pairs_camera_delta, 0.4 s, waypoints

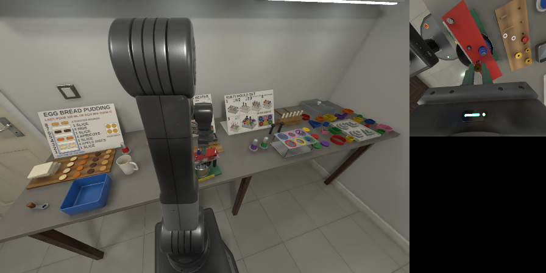R -4 71 707, -1 77 64, 8 -64 76, 16. Base. Camera 685, 0 -76 -65

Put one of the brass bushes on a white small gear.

position x=-1 y=+12 z=+11 rotation rx=+0.1 ry=+0.0 rz=+0.0 grip=-16 | base forward=+0 left=+0 turn_left=+0.0
